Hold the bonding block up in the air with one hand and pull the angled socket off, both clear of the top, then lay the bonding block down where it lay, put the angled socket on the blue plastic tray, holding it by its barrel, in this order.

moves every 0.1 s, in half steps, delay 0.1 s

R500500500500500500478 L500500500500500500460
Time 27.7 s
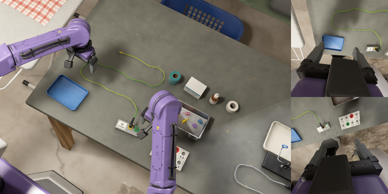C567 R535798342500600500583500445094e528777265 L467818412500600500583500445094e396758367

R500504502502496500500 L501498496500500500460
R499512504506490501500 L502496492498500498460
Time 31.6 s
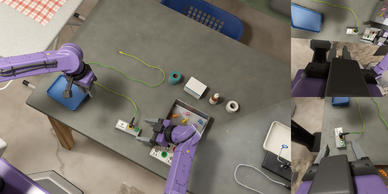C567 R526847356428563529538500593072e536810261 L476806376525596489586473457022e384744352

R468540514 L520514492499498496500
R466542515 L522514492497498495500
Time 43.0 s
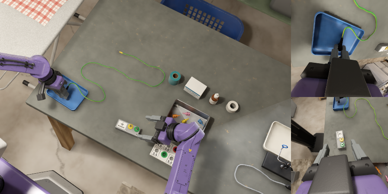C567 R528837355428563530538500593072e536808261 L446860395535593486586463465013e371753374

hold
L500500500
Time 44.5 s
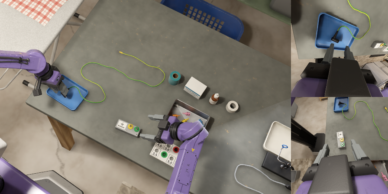C567 R529834355428563529538500593072e536807262 L444849396535593486586462465036e365750371

L491414504
L491424502
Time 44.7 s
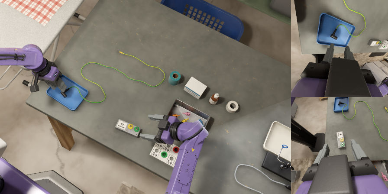C567 R529834355428563529538500593072e536807262 L443841396535593486586462465036e362748368

L494438501
L496458501
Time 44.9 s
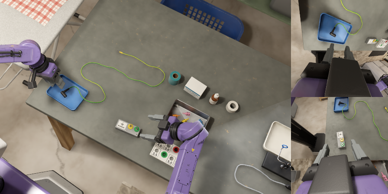C567 R529834355428563529538500593072e536807262 L442834396535593486586463465036e359746365

L498478502
hold
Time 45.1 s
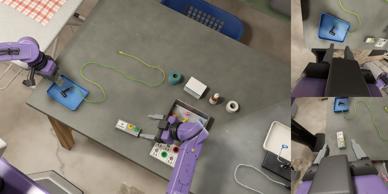C567 R529834355428563529538500593072e536807262 L442831396535593486586463465036e358745364

L500498500
hold
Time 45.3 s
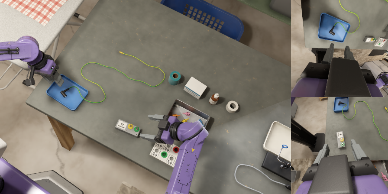C567 R529834355428563529538500593072e536807262 L442830396535593486586463465036e358745363

hold
hold
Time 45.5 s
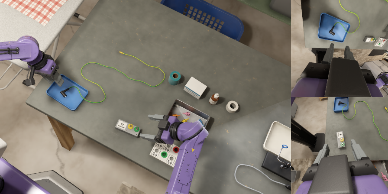C567 R529834355428563529538500593072e536807262 L442830396535593486586463465036e358745363

hold
hold
